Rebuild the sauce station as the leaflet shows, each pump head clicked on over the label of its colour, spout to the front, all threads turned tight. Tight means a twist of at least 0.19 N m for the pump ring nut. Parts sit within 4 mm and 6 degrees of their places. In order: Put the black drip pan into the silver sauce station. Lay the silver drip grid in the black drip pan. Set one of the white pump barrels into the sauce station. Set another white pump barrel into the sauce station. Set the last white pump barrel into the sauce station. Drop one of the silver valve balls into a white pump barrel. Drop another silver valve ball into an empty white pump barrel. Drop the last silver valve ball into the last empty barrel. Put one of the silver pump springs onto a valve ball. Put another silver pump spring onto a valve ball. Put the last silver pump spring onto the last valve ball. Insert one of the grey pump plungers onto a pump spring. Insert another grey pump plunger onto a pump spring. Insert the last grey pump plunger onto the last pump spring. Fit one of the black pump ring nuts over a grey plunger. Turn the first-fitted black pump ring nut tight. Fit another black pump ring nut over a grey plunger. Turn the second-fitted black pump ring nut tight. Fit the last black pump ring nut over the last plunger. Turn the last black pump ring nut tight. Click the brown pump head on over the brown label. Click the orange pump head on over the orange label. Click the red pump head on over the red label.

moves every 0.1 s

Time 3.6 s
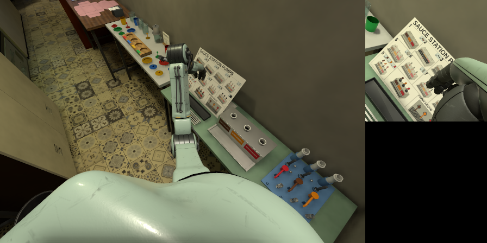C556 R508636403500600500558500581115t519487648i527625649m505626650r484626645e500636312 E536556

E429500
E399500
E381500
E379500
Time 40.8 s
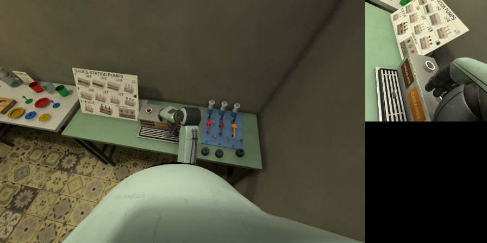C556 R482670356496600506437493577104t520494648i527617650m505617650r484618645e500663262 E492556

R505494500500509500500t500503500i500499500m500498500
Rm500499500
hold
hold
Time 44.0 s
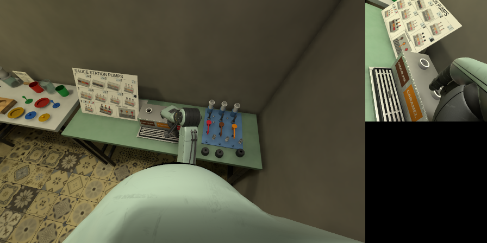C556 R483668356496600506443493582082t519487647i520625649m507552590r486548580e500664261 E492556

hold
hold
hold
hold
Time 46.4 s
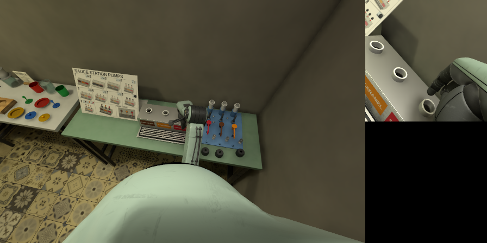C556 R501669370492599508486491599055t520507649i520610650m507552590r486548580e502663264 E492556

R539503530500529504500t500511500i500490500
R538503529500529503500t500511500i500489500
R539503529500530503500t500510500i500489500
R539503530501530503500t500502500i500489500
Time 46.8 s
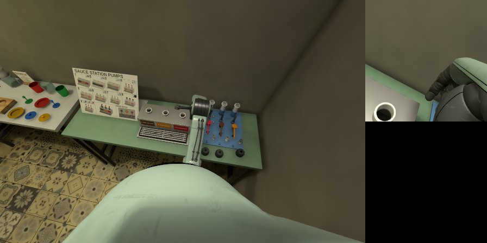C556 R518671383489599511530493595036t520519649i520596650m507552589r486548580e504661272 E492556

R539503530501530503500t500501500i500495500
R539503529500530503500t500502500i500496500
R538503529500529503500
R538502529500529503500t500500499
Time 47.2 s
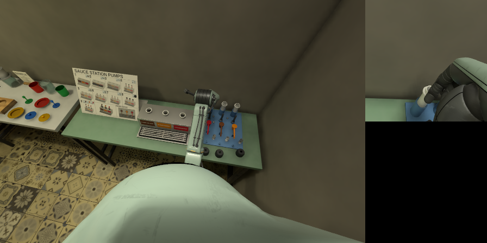C556 R535672396489598516569496573032t519521649i520591650m507552589r486548580e507656284 E492556

R536502528500529503500t500505499i500494499m500500499r500500499
R533502526500526502500t500499500i499500500m501500500r501500500
R526502520500520501500t500505500i500496500m500500499r500500499
R517501513500514501500t500500501i500502501m500500501r500500501
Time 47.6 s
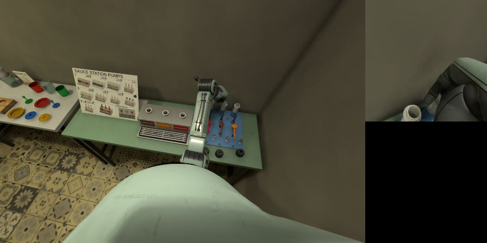C556 R547673405490598518588500547030t519522648i519590650m508552589r487548579e510648298 E492556

R508500506
R502499502501502499500
Rt500499500
hold
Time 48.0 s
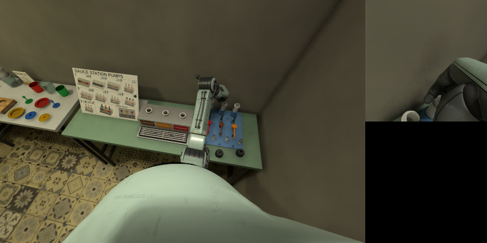C556 R550673407491598520591500541030t519522649i520591650m508552589r486548580e511647300 E492556

R499502500
R497509504
R496516508
R497519507
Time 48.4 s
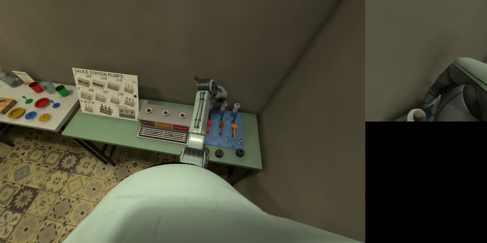C556 R548678409491598519591500541030t519522649i520591650m508552589r486548580e510647301 E492556

R498518503
R499510500
R500503499
hold
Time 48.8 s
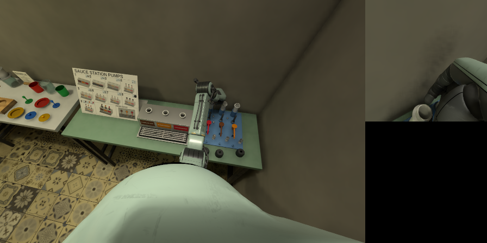C556 R548682410492598520591500541030t519522649i520591650m508552589r486548580e510647300 E492556

Rt500502500i500497500
Rt500506500i500493500
Rt500509500i500490500
Rt500511500i501489500
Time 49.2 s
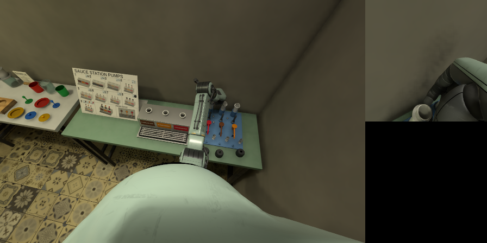C556 R548682410492598520591500541020t519529649i520583651m508552589r486548580e510647300 E492556

Rt500510500i501493500
Rt500500499i500497499
Rt500503499i500493498m500500499r500500498
Rt501506498i501489497m500500496r500500496
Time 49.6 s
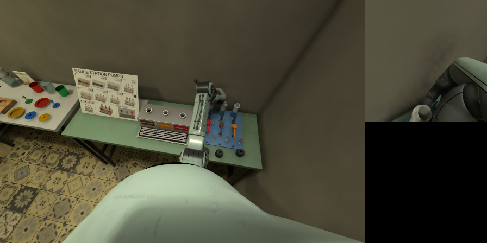C556 R548682409492598520591500541018t519529649i520580650m508552589r486548579e510647300 E492556

Rt501509498i501491498
Rt501510498i501491498m500500496r500500496
Rm500500496r500500497
Rm500500496r500500497
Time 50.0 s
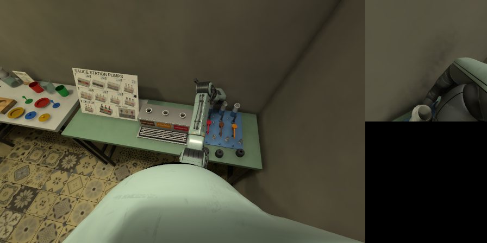C556 R548682409492598520591500541017t520530649i520580650m508552583r486548574e510647300 E492556

Rm500500496r500501497
R500498500
R500489500m500500496r500501497
R500478500
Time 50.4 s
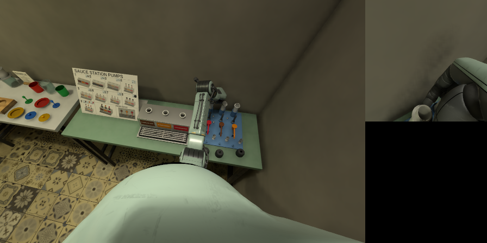C556 R548679409492598520591499541017t520530649i520580650m508552579r486549571e510647300 E492556

R500469500m500501497r500501497
R499464500
R497458498
R493455496m500501499r500502499
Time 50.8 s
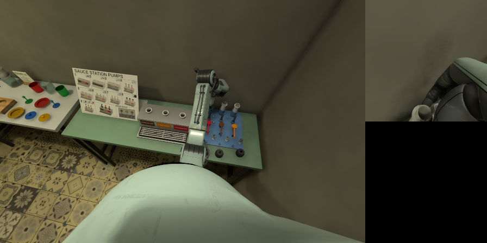C556 R547662409492598520591499541018t520530649i520580650m508553577r486550568e511644304 E492556

R483457494
R473464492499499500500
R462478490499497500500
R454490490499497500500
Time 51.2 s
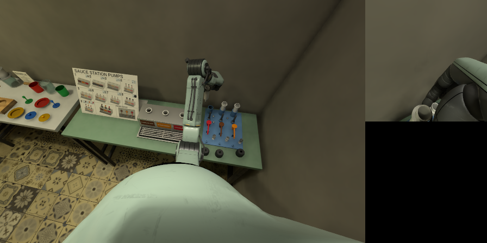C556 R534649405491598520590499544018t520530649i520580650m508554576r486552568e506643307 E492556

R450498490499497501500
R450500489499497501500
R450501489499497500500
R449501489499497500500
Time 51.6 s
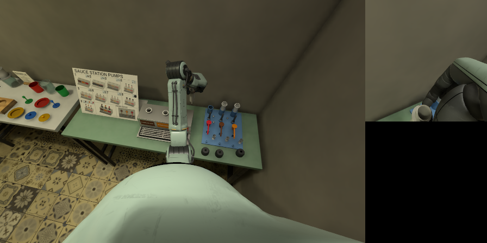C556 R515648401491598519588499547018t520530649i520580650m508554576r486552568e497646304 E492556

R449501489499497500500
R450500490499497500500
R450500490499497501500
R451500490500497501500
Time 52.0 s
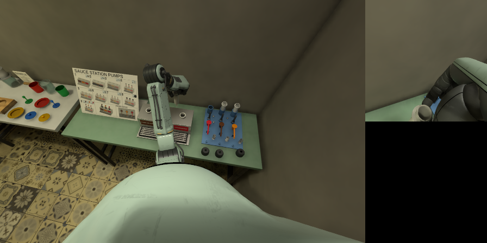C556 R490648396490598518586500551018t520530649i520580650m508554576r486552568e487647301 E492556

R451500489500497500500
R451500489499496500500
R451500490499497501500
R451500491499497501500
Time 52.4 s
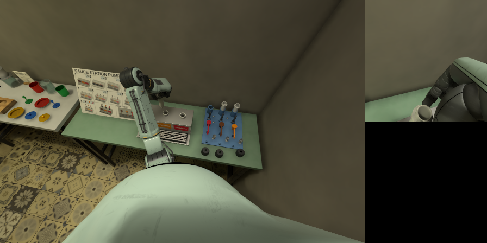C556 R468648391489598517584500555018t520530649i520580650m508554576r486552568e477647298 E492556

R453502495
R457504499500499500500
R468505501500499500500
R479504503
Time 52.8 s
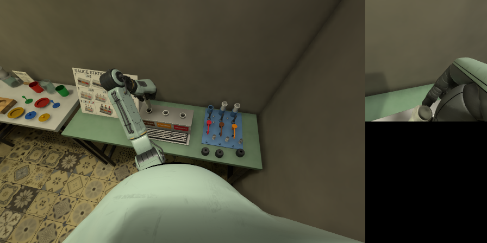C556 R451650391489598517583499556018t520530649i520580650m508554576r486552568e469644298 E492556

R491502502
hold
R500500500
R500500500
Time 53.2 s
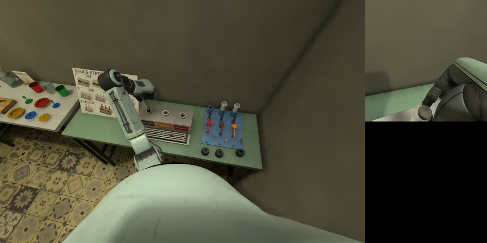C556 R449651391489598517583500556018t520530649i520580650m508554576r486552568e468644298 E492556

R500501500
R500508500500500501500
R500516500501500502500
R500517500
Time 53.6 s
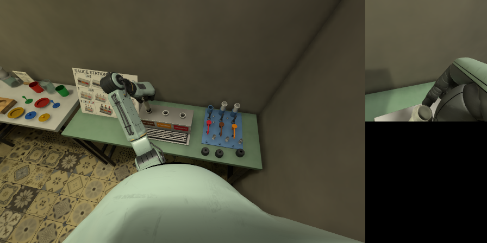C556 R449655391487598517583501556018t520530649i520580650m508554576r486552568e469645297 E492556

R500514500
R500514500
R500516500
R500521500
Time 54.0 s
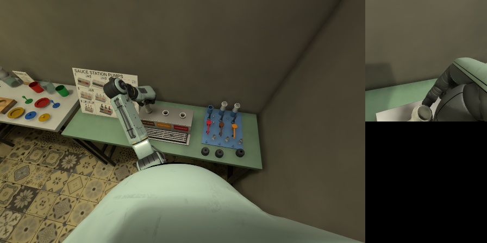C556 R449662391487598518583501556018t520530649i520580650m508554576r486552568e470647294 E492556

R500527500
R500529500
R500528500
R500522499
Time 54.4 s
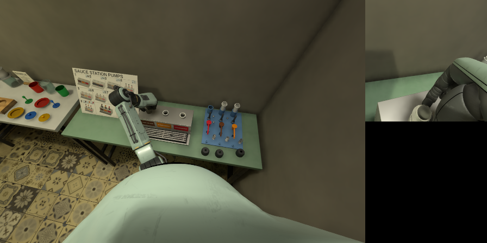C556 R449675391487598517583501556018t520530649i520580650m508554576r486552568e472650290 E492556

R500514499
R500507500
hold
hold
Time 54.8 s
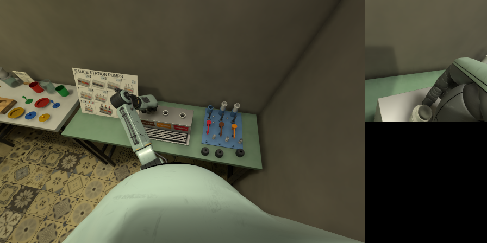C556 R449677391487598518583501556018t520530649i520580650m508554576r486552568e473651289 E492556

Rt501507499i501494499
Rt500502500i500498500
Rt500499500i500501500
hold
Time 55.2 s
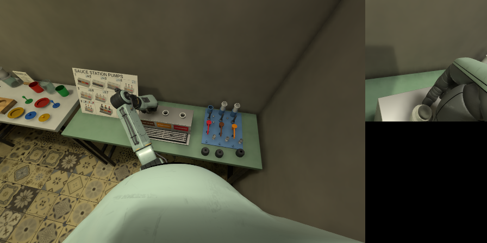C556 R449677391487598518583501556020t520529649i520582650m508554576r486552568e473651289 E492556

Rt500499500
Rt500499500i500500499
Rt500497500i500502500
Rt500494500i499508500m500499504r500498503
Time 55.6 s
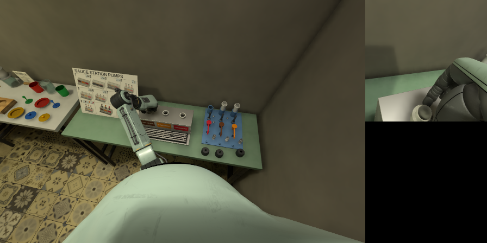C556 R449677391487598518583501556023t520527649i520583650m508554576r486552568e473651289 E492556

Rt500495500i499508500m500500507r500499506
Rt500497500i500505500m500500507r500499506
Ri500501500m500500507r500499507
Ri500499500m500499506r500498505
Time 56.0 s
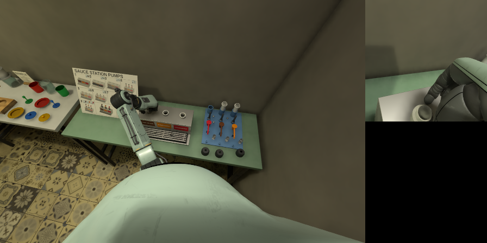C556 R449677391487598518583501556029t519523649i519590650m508553584r486550575e473651289 E492556

R500498500m500499505r500498505
R499489500i500499500
R501479500
R511475500m500500501
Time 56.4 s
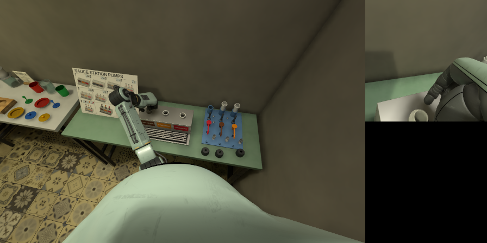C556 R450671391487598518582501557029t519523649i519589650m508552589r486548579e473650290 E492556

R522475501
R536483502
R547492503
R552497503
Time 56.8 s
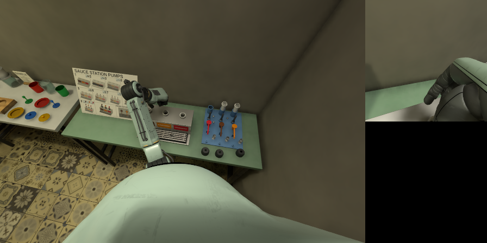C556 R467665392487598518582501557029t519523649i519589650m508552589r486548580e478651291 E492556

R551498502
R551497502
R551496502
R551497503
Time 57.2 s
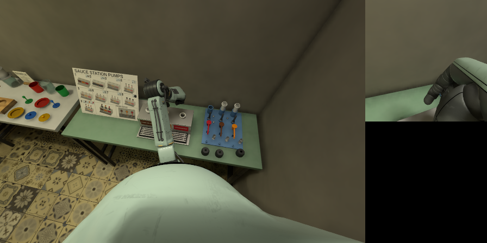C556 R490663393487598518582501557029t519523649i519589650m508552589r486548580e488653290 E492556

R551497503
R551497502
R551497503
R551499504
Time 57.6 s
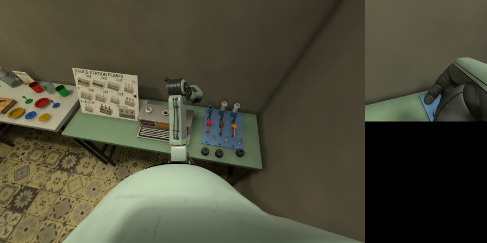C556 R513662394486598517582501557029t519523649i519589650m508552589r486548580e497653291 E492556

R550501504t500499500i500501500
R550503505500501499500
R550505506500503499500
R550508507500505499500
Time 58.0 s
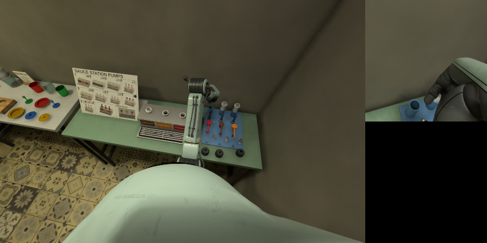C556 R535664397487598517584501555030t519522649i519590650m508552589r486548580e506652293 E492556

R549510508501506499500
R548511509501506499500
R547513509500506499500
R545514509500506499500
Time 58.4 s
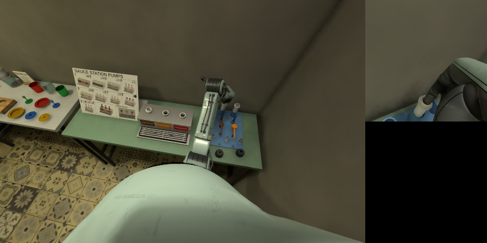C556 R554669400489598518588501548030t519522649i519590650m508552589r486548580e514649296 E492556

R541514509500506499500
R530510507501505499500
R519506504501503499500
R509503502
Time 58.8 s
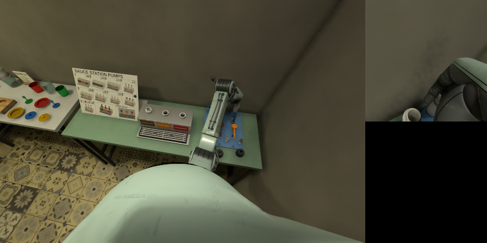C556 R569673403491598519591501542030t519522649i519590650m508552589r486548580e519646299 E492556

R502501500500501499500
R499500500
hold
hold
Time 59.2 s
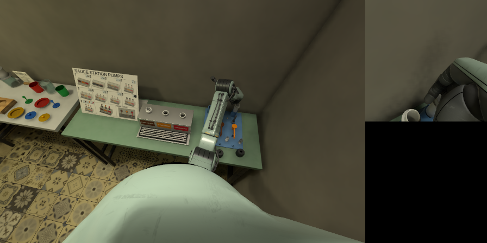C556 R569674403491598519591500542030t519522649i519590650m508552589r486548580e519646300 E492556

hold
R498508505
R497515509
R498518507
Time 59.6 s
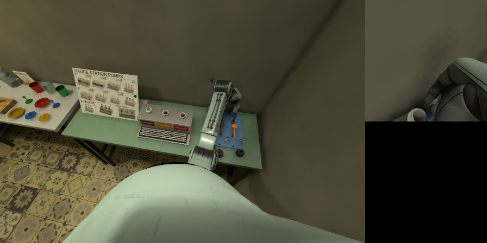C556 R568678406491598518591500542030t519522649i519590650m508552589r486548580e519645300 E492556

R499517503
R500510500
R500503499
hold
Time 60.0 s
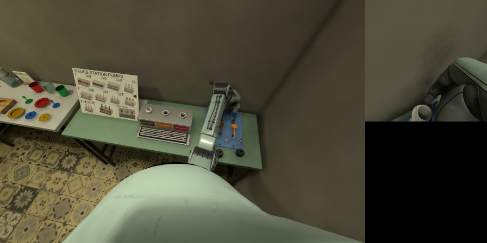C556 R568682406491598519591500542030t519522649i519590650m508552589r486548580e519646300 E492556

Rt500502500i500498500
Rt500506500i500494500
Rt500509500i501491500
Rt500511500i501489500
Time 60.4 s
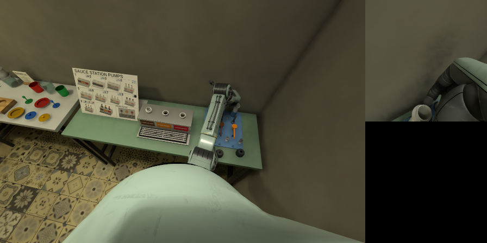C556 R568682406491598519591500542020t520529649i520584650m508552589r486548580e519646300 E492556

Rt500501500i500498500
Rt500504499i500495499m500500498r500500499
Rt501507498i501492498m500499496r500500496
hold
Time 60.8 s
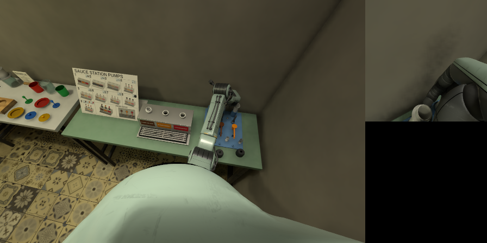C556 R568682406491598519591500542017t520531649i520581650m508552587r486548577e519646300 E492556

Rt500509498i501491498m500500496r500500496
Rm500500496r500500497
Rm500500496r500500497
Rm500500496r500501497
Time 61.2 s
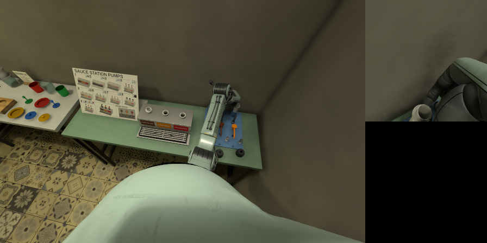C556 R568682406491598519591500542016t519531648i520581650m508552582r487548573e519646300 E492556

Rm500500496r500501497
R500498500
R500488500m500500497r500501497
R500477500
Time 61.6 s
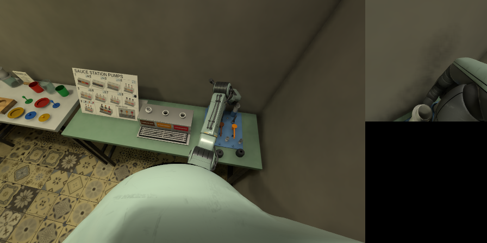C556 R568678406492598519591500542016t519531648i520581650m508552578r486550570e519646300 E492556

R500468500m500501498r500501498
R499462499
R496456498m500502499r500502499
R491453495
